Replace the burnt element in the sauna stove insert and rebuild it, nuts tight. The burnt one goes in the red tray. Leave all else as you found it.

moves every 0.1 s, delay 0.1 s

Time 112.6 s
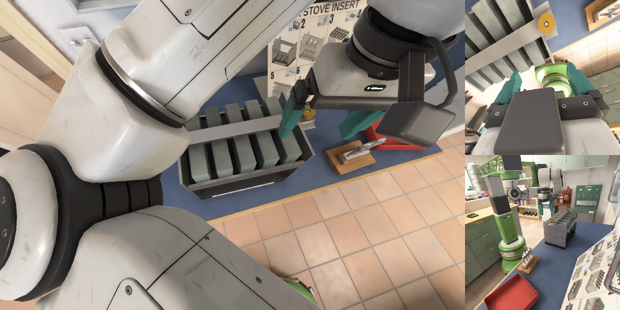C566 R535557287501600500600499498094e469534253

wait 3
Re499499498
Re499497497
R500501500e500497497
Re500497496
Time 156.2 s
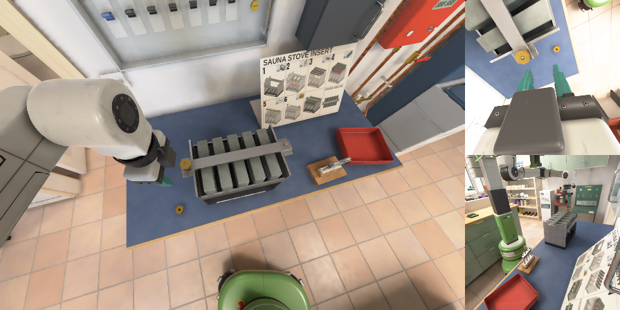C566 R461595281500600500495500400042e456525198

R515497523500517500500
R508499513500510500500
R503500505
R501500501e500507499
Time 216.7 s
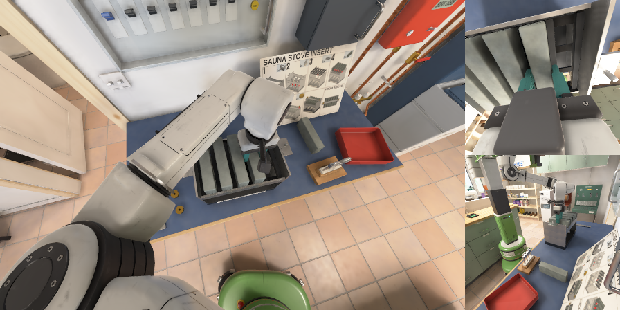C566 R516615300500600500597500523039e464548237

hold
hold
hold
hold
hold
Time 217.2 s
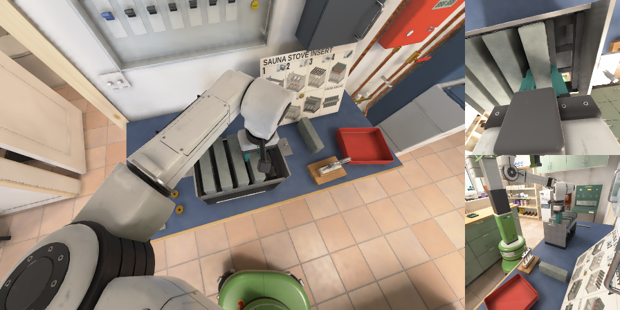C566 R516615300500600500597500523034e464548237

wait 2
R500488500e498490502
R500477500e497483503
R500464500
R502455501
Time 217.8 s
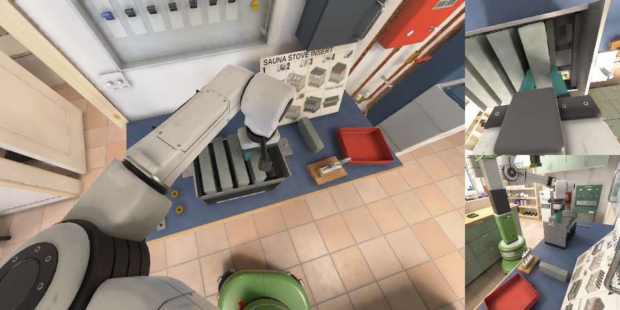C566 R516611300500600500597500523034e464545237

R511453507
R522458514
R533470522e517494538
R540481528e524499545
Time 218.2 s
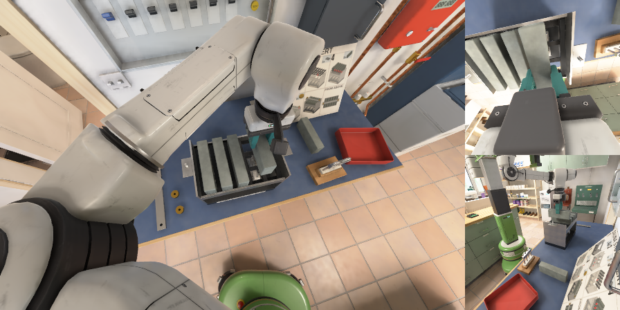C566 R521594303500600500597500523034e465537243

R544490531501499500500e528496547
R545493531e531495545
R545495530e533496542
R545499530e535497539
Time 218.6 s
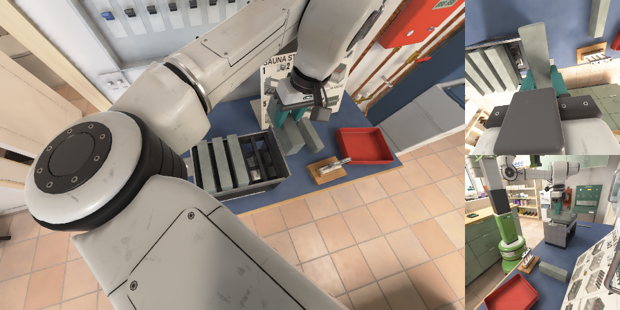C566 R538589316500600500597500524034e476536263

R543505530500499500500e538502536
R542512529e538506531
R538522527e537510526
R533531524e535514521
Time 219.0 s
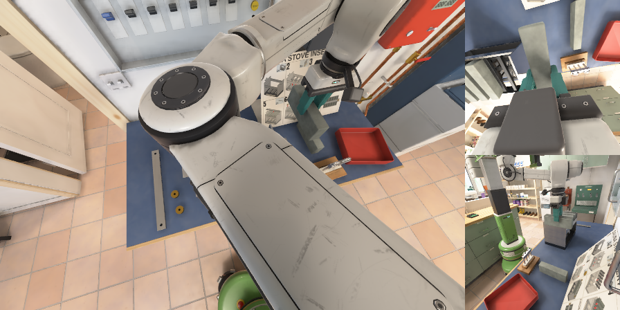C566 R557592329500600499597500525034e493537279

R527539519501499500500e530525513
R521543514e525528507
R515547510e520526503
R510549508e518525501
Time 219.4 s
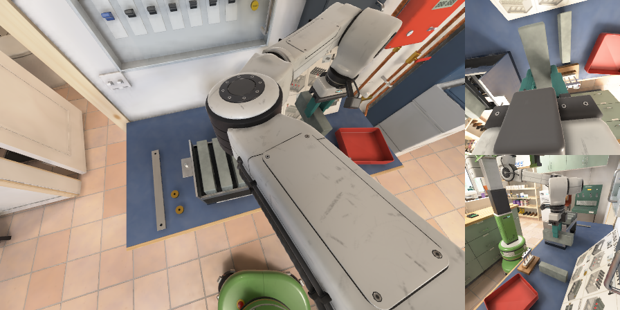C566 R569609338500600500597500526034e506547285

R506551505e515525498
R503551503500499499500e513524496
R500550501e512524495
R499546500e512522495
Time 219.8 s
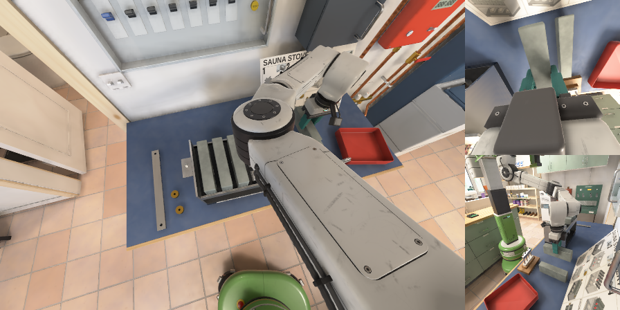C566 R573632340500600500596500527034e514558285

R499537499e511517497
R498526500
R499516500
R499508500
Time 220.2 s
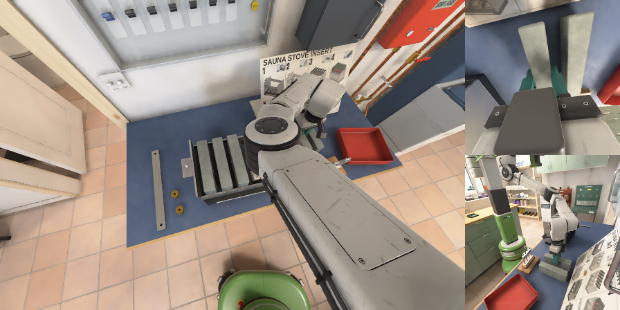C566 R573650340500600500596500527034e519566283

R500502499
hold
hold
R500500500500500500510
R500500500500500500505
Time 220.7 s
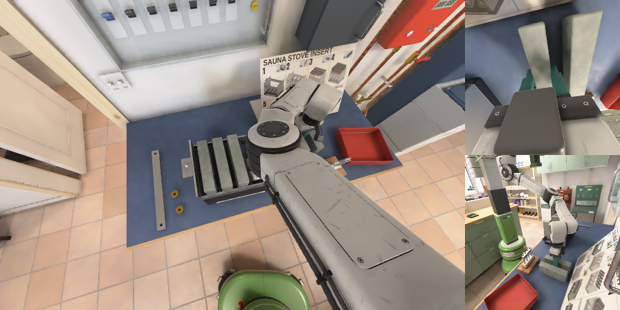C566 R573653340500600500596500527034e520567283

hold
hold
hold
hold
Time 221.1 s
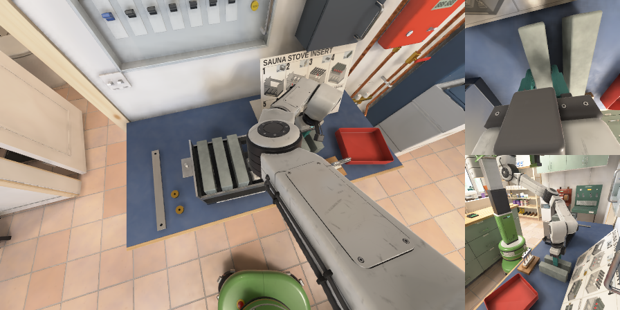C566 R573653340500600500596500527039e520567283

R499498500
R500489500
R500478499
R499467498
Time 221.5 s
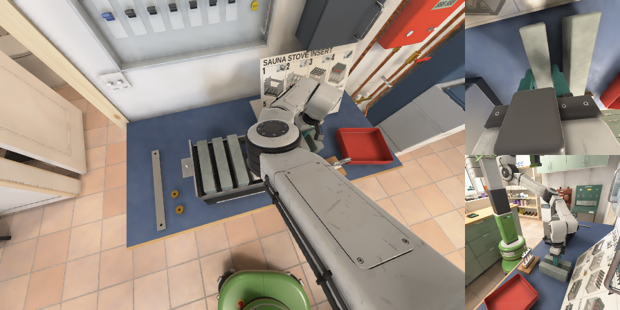C566 R573651340500600500596500527039e519567283

R497459498e485480504
R493453496500501500500e480475503
R487450492e476475500
R481451488e471477495
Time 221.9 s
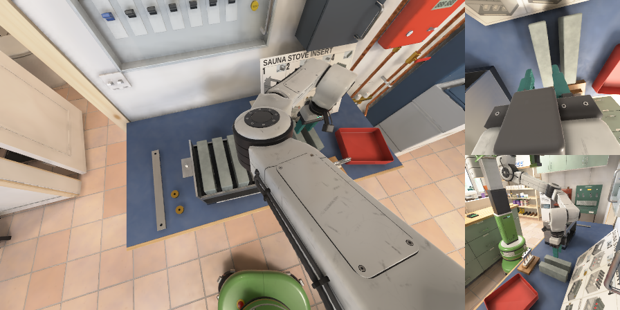C566 R571634339500600500596500526039e512559284

R475455484
R468462480
R463468477499501501500
R459474474
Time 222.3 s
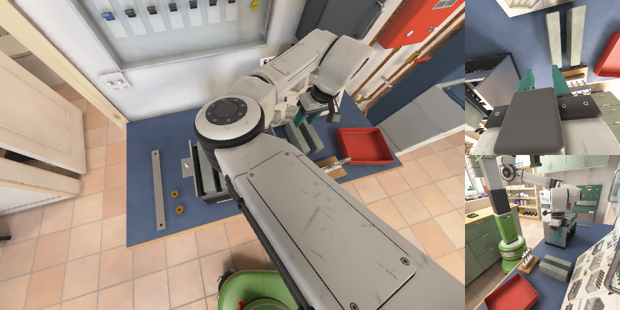C566 R561615333500600501597499526039e498550280

R456480473e460488469
R454485472e461490465
R454490472499501500500e464494462
R454494471e466495459
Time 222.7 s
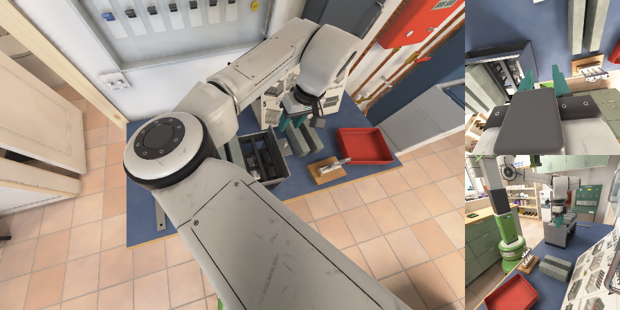C566 R543606321500600501597500525039e481545267

R453496471
R453498471
R454499471500501500500
R457500473e479497454
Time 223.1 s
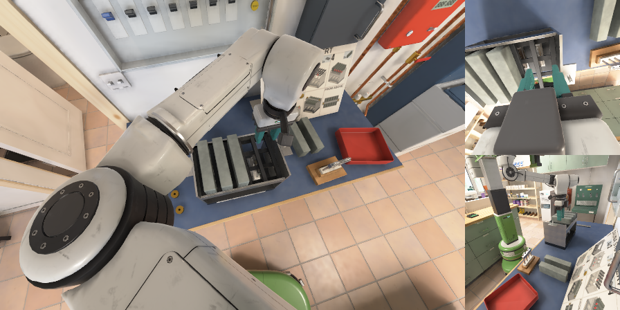C566 R523604309500600500597500524039e468544247

R461500476e484494460
R470500482499500500500
R480499488
R490500494
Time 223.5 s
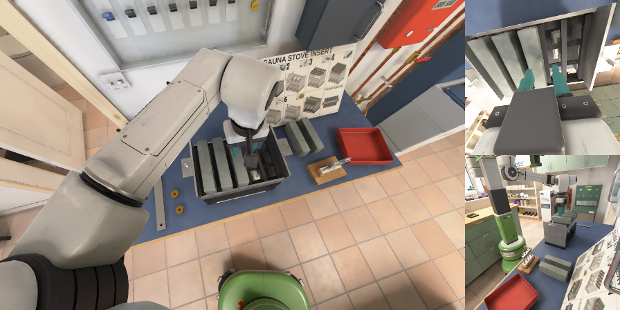C566 R506604299500600501597500523039e461543230

hold
hold
hold
hold
hold
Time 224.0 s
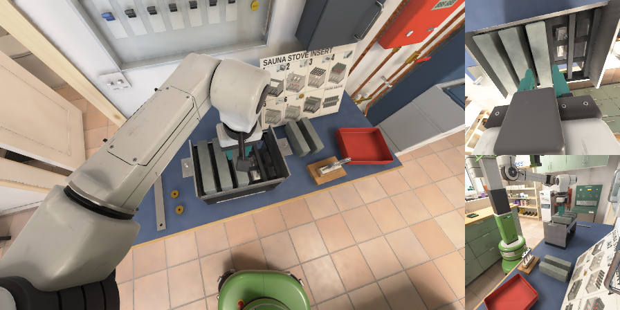C566 R504604297500600500597500524039e460543227

hold
R500510500
R500520500
R500523500
R501520500
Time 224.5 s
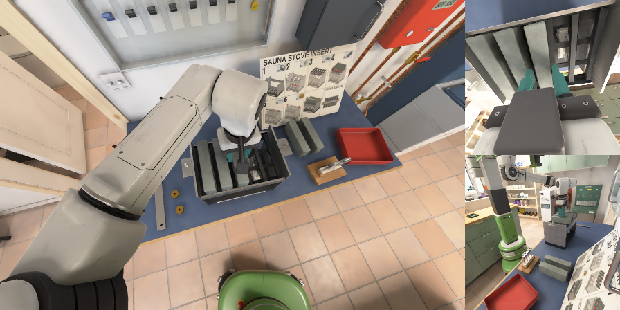C566 R504609297500600500597500524039e461545227

R501514500
R500508500
hold
R500501499
